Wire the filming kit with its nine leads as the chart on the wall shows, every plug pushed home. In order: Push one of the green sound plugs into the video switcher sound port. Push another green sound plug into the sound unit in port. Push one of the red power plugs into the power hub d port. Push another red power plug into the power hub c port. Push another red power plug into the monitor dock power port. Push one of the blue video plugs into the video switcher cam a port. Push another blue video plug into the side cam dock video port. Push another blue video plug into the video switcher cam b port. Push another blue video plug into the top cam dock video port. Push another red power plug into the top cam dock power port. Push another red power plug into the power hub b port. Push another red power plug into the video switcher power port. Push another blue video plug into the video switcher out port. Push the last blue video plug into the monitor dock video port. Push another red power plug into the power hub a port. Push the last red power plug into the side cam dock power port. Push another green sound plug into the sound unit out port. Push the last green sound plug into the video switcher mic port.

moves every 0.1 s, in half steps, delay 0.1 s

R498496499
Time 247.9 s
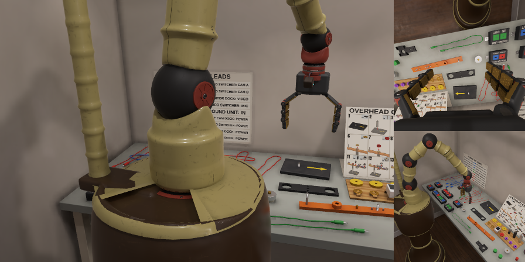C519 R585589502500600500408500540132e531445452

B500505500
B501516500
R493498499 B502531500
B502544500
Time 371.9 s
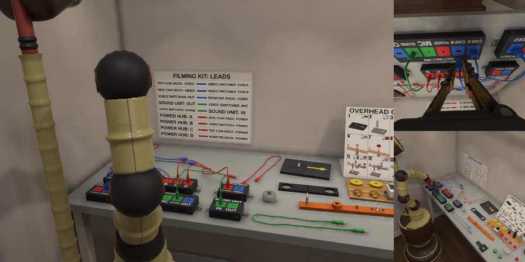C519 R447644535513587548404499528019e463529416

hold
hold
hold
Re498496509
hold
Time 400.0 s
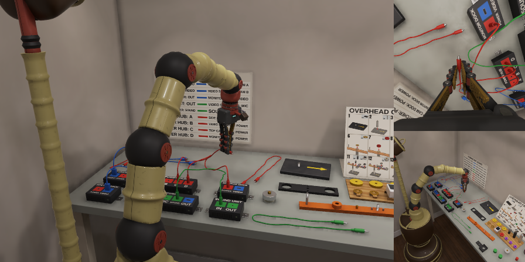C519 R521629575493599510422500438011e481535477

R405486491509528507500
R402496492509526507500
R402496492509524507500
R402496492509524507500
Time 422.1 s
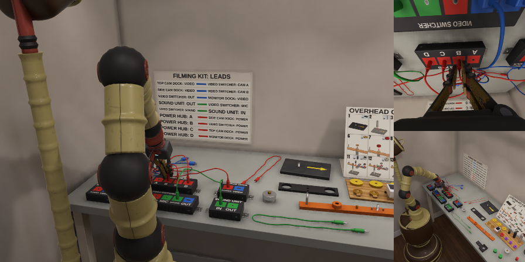C519 R465649557514587548404500529011e458529438

hold
hold
R499508494
R501498498496500502510
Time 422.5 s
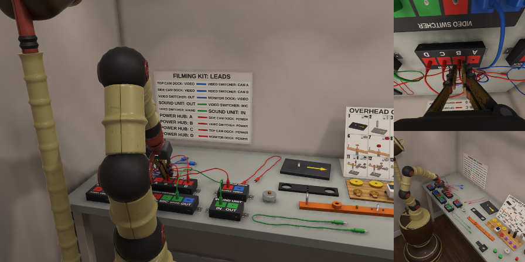C519 R465649556514586548404500529011e458529438

R501496498
hold
hold
hold
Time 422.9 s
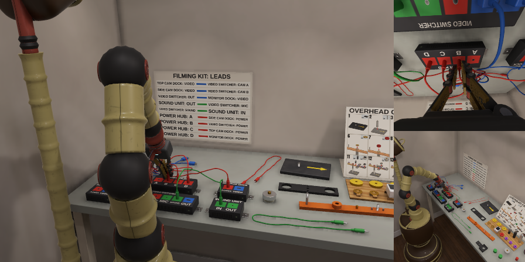C519 R465649557514587547404500528011e458529439

hold
hold
hold
R501494493
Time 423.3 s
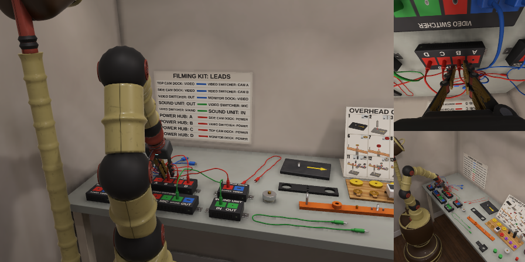C519 R465649557513587547404500528021e458528439

R494484469490500503500
R488470447481500505500
R488442447468500508500
R490418461461500510500
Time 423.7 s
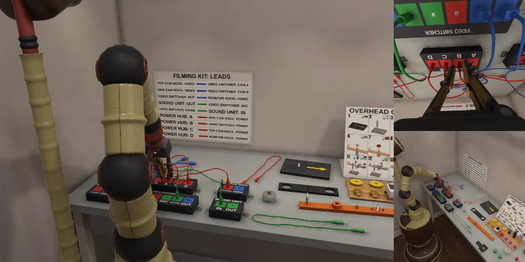C519 R463646551512590541404500528021e458527435

R492402478459500513500
R491402488458506515500
R482414516463524514500
R470436545470544512500
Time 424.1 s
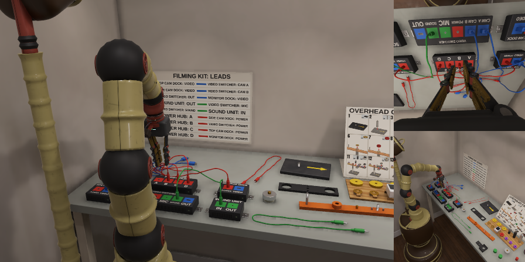C519 R461627545504599514405499530021e458524437

R460468567481560508500
R455492579492570504500
R453502583499574502500
R453502583502574501500
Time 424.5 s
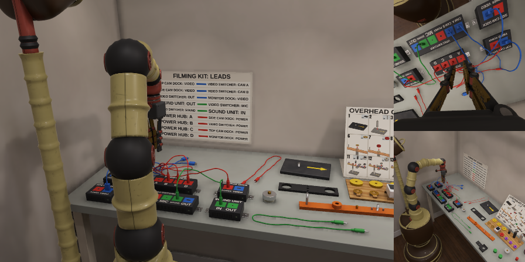C519 R452620561500600499428501569021e457527461

R453502585503572500500
R453504585502572501500
R452504584502572501500
R452506584502574501500
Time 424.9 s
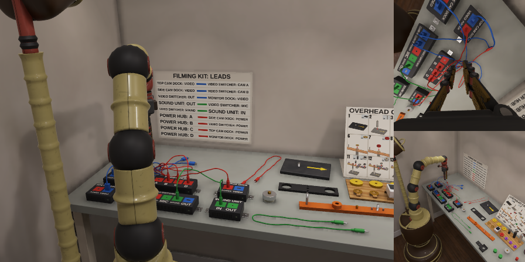C519 R442621579500600499473501596021e453533479

R451512581504574501500
R456522575502574501500
R464536558502568501500
R473550545502562501500
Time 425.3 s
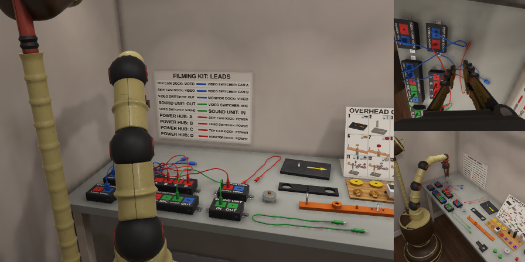C519 R432624596500600499526501597021e449542495

R481550528503550500500
R488538519504536501500
R494518508503518502500
R499502502502506501500
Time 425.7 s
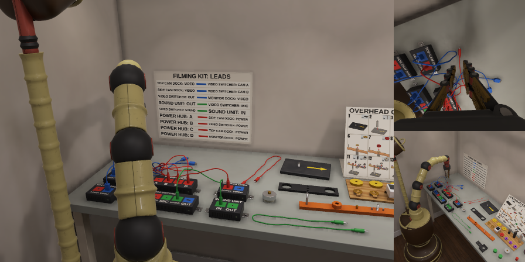C519 R429634602500600499554500584021e447546500

hold
hold
R504524495
R507552495
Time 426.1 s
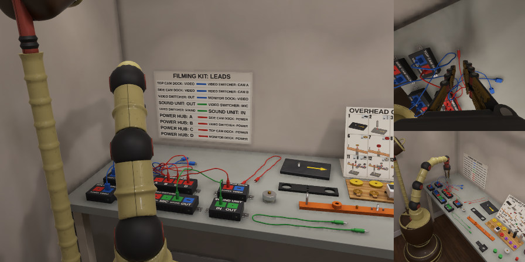C519 R428635602500600500556500583021e447547500

R507572495
R504574498
R502572497
R501566496
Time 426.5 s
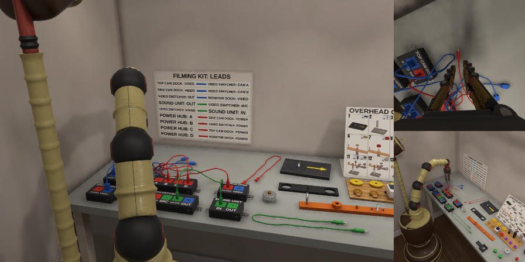C519 R429648602500600500556500583021e447550503

R501548496
R498534496
R490514503
R482502506
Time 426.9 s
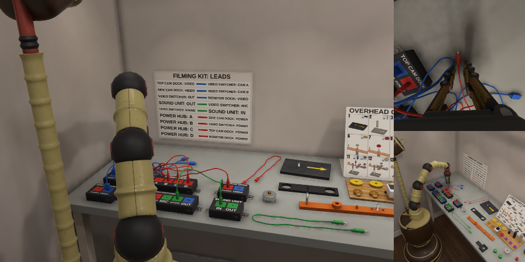C519 R429661602500600500556500583021e446553506

R483500505
R494502501
hold
hold
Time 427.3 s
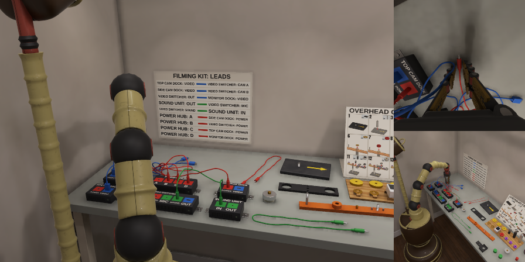C519 R426661603500600500556500583021e445554507

R500502497500500500490
R500502497500500500490
R500502497502500501490
hold
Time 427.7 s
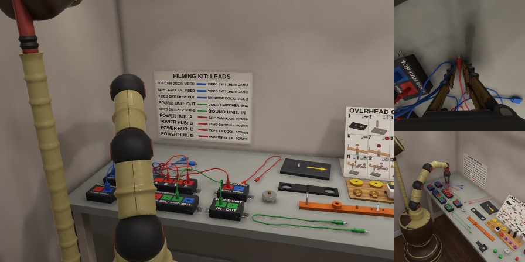C519 R426661603500600500556500583021e445554507

hold
R501500498500500500491
hold
hold
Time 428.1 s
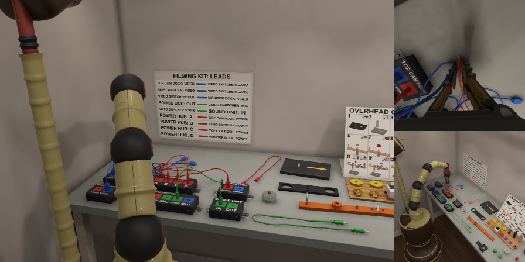C519 R426661603500600500556500583011e445554507

hold
hold
R502470497500496500500
R501440498500492500500
R501408498500478500500
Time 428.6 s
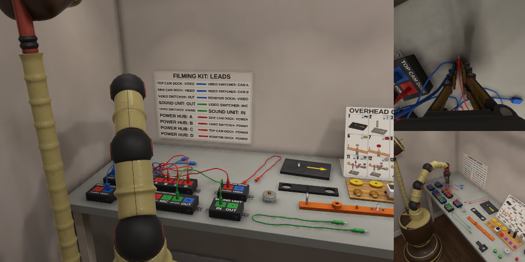C519 R426658603500600500554500584011e445552505

R502400497500466500500
R503394500500456500500
R505398494500452497500
R511412473499446494500
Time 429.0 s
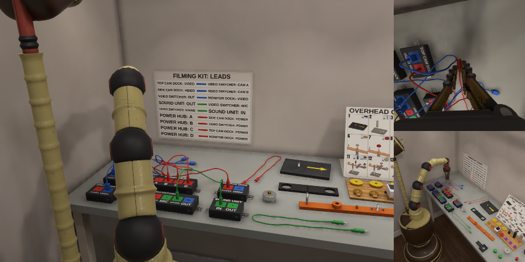C519 R427638603500600501531500595011e446547501

R520428449497440490500
R528452425498442486500
R532476411501448483500
R534492405502452481500
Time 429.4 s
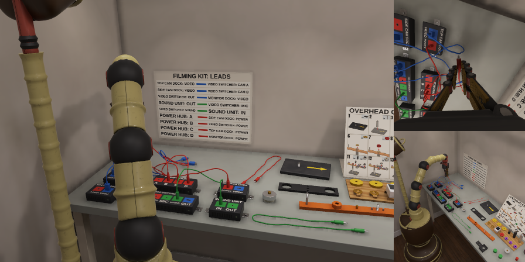C519 R431625592507600502490499599011e447538486

R536496403503452480500
R533496404505452481500
R533496404505452484500
R534496402507454485500
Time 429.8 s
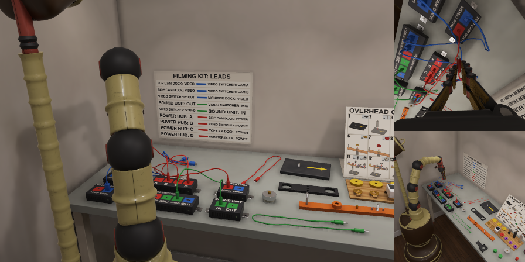C519 R438625572519598510456499590011e451529464

R535496400510454485500
R534496402511452486500
R534496402511452486500
R534496402511454489500
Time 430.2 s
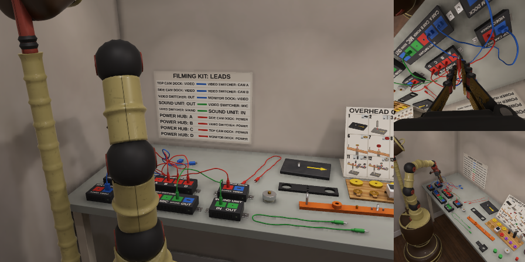C519 R445625552523594526427499569011e457525436

R535496400513454490500
R536502403515454491500
R535512410513456493500
R528540438509468495500e512518417
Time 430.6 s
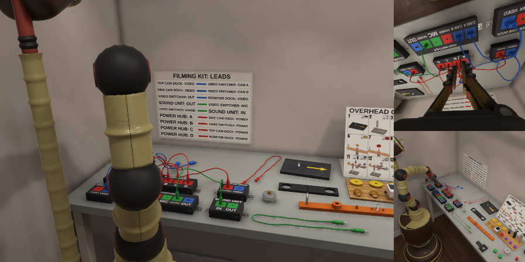C519 R452626534519589541410499544011e464527412

R519562469505482497500e496506476
R511564496501492498500e492498517
R505548504e493498525
R503522502e496498518
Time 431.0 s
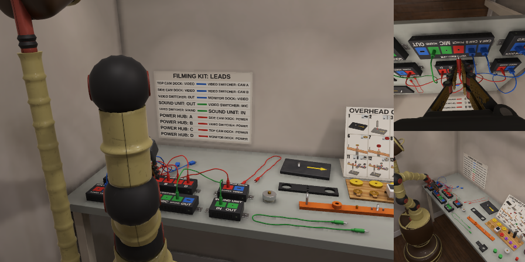C519 R456638527514587548404500528011e464529404

R501504498e499500507
R501496496500500500500e502500501
Re502500501
hold
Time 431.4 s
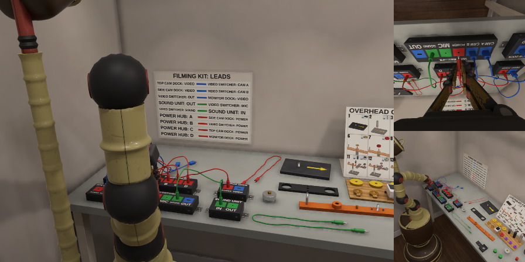C519 R456640527514587548404500528011e463529405

hold
R506516518
R513532538
R518538558
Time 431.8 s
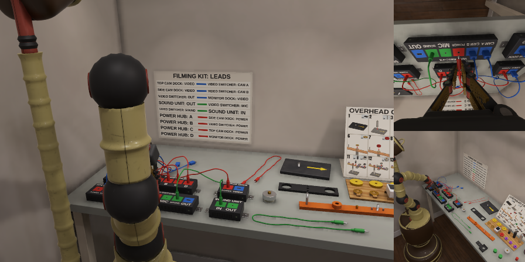C519 R457643529514587548404500528011e462528411

R520528562
R519516556
R515506545
R510512523
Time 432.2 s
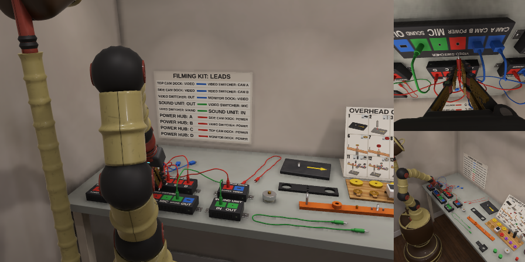C519 R461649542514587547404500528011e459527427

R503524502
R499518489
R497502485
R497490485
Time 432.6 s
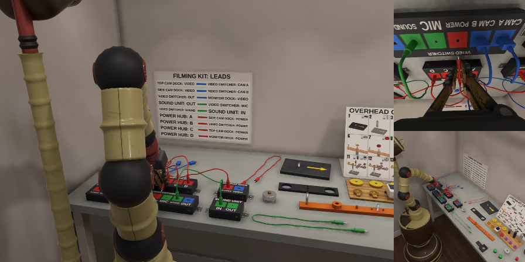C519 R461653543514587548404500528011e459528429

R498486483
R498484480
R496482479
R496484479
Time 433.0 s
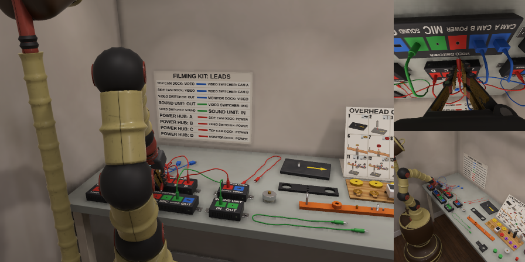C519 R460651541514586549404500528011e459528424

R496488479
R496490479
R496490479
R498486486
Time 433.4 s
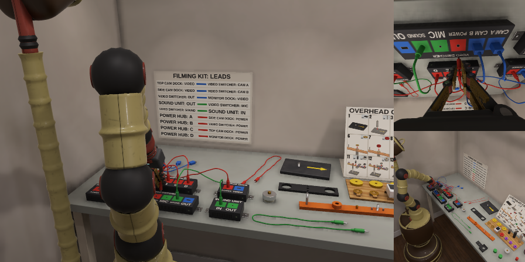C519 R459648537514586549404500528012e460528419

R499478492
R497476490
R497480485
R496486476
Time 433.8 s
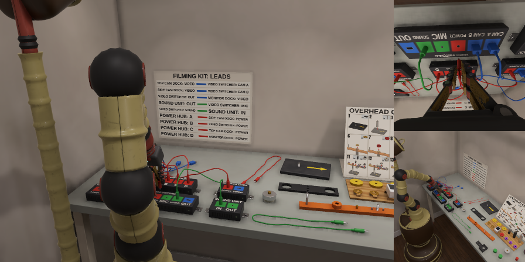C519 R459644535514587548404500528011e461528415

R495490473
R496494482
hold
hold
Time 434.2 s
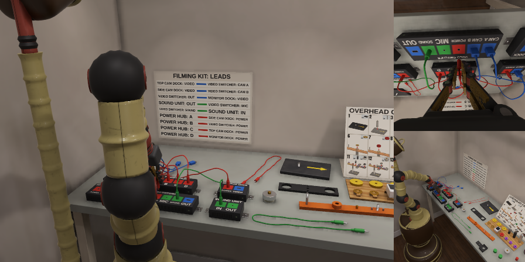C519 R458643531514587548404500528011e462528411

hold
hold
hold
hold
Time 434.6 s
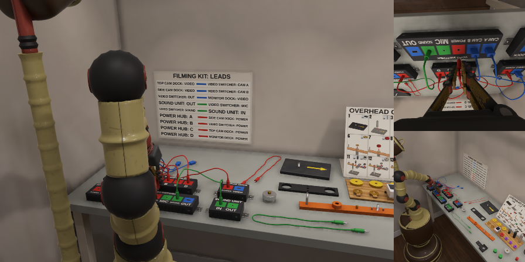C519 R458643532514587548404500528011e462528411

hold
hold
hold
hold
R495500478
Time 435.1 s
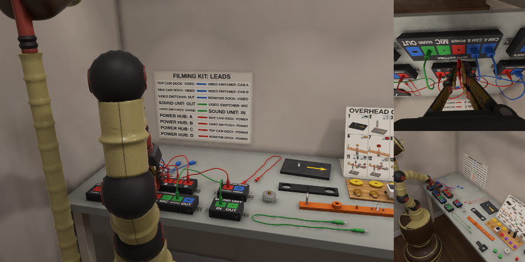C519 R458643532514587548404500528011e461528411

R488506460503502500500
R490506464
R497506485
R501506498
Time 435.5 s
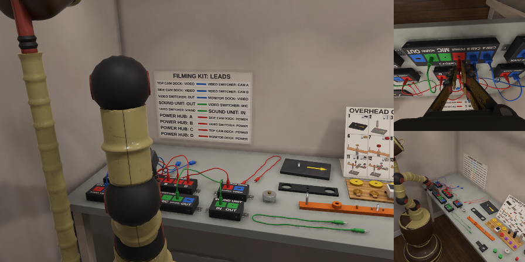C519 R456645526515586549404500529011e464530406

R502508501
R500508497
R501512496
R501514496
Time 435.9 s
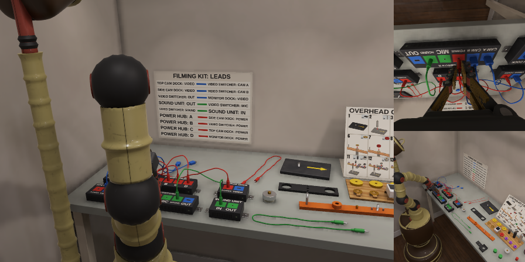C519 R456647526515586549404500529011e463530408

R499518494
R499522494
R498524493
R499520492
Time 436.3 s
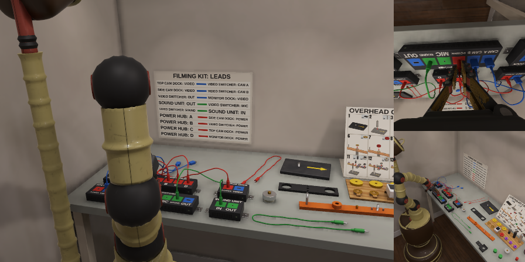C519 R456649526515585550404500529011e463530408

hold
hold
R499506494
R500496497496500502510
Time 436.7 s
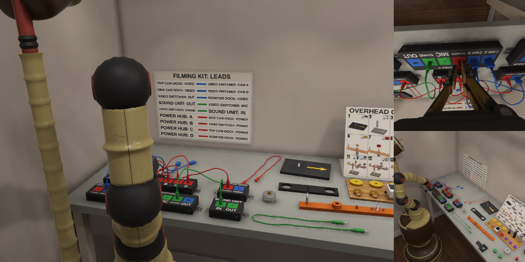C519 R456649526515585550404500529011e463531408

R500494497
hold
hold
hold
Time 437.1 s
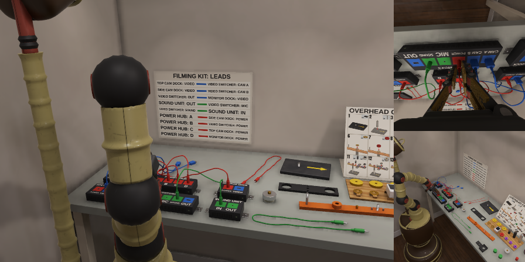C519 R456649526514586549404500529019e463530408

hold
R502496494497500500508
R495484471490500503500
R488468447481500505500
